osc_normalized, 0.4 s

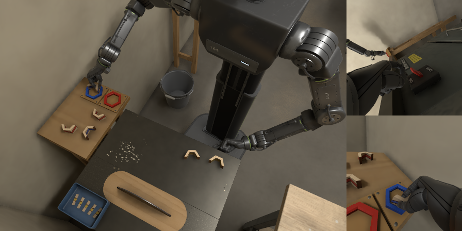R 357 -537 944, 25 17 -95, 57 -82 1, 0, tips 13 31 105, 13 48 105, 6 37 55, -9 35 50, -19 34 45. L 271 120 820, 96 -14 -26, 14 99 0, 0, tips 28 -65 79, 24 -92 102, 4 -33 53, -8 -31 49, -19 -31 46. Base. Camera 691 181 1878, -39 -30 -87, -58 81 -2

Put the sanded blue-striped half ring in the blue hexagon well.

[-0.009, 0.004, -0.007, 0.000, 0.000, 0.000, 1.00, 0.000, 0.000, 0.000, 0.000, 0.000, 0.000, 0.000, 0.000, 0.000, 0.000, 0.000, 0.000, 0.000, 0.000, 0.000, 0.000, 0.000, 0.000, 0.000, 0.000, 0.000, 1.00, 0.000, 0.000, 0.000, 0.000, 0.000, 0.000, 0.000, 0.000, 0.000, 0.000, 0.000, 0.000, 0.000, 0.000, 0.000, 0.000, 0.000, 0.000]
